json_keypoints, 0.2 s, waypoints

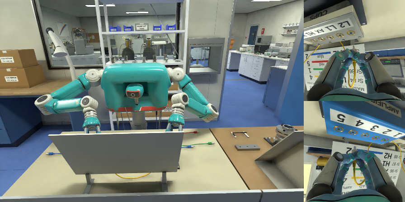R 453 -190 119, 70 21 -68, 21 85 48, 3, tips 0 -2 120, 6 0 123, 0 14 121, -14 0 121. L 457 194 123, 65 -24 -72, -22 85 -48, 3, tips 0 1 121, 6 0 123, 0 -15 121, -14 0 121. Base. Camera 1118 80 582, -93 2 -36, 3 100 -2
{"right": {"points": [368.7, -215.0, 201.2, 450.3, -199.4, 113.9, 455.1, -179.8, 124.9], "thumb": [0.0, -2.3, 120.0], "index": [6.1, 0.0, 122.7], "middle": [0.0, 14.0, 121.4], "ring": [-13.9, 0.0, 121.3]}, "left": {"points": [378.9, 222.3, 209.5, 454.2, 203.5, 117.3, 459.3, 184.1, 128.2], "thumb": [0.0, 1.4, 120.7], "index": [6.2, 0.0, 123.0], "middle": [0.0, -14.9, 121.3], "ring": [-13.5, 0.0, 121.0]}, "base": [0.0, 0.0, 0.000]}

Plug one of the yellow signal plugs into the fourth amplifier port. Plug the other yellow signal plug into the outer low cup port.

{"right": {"points": [369.3, -215.4, 193.9, 451.1, -198.0, 107.3, 455.3, -181.0, 117.1], "thumb": [0.0, 13.7, 107.8], "index": [-23.9, 0.0, 97.6], "middle": [0.0, -13.0, 101.5], "ring": [13.2, 0.0, 102.3]}, "left": {"points": [378.5, 221.4, 202.7, 454.0, 201.7, 111.0, 458.5, 184.7, 120.5], "thumb": [0.0, -16.5, 106.7], "index": [-24.0, 0.0, 96.9], "middle": [0.0, 12.2, 102.1], "ring": [11.4, 0.0, 102.6]}}
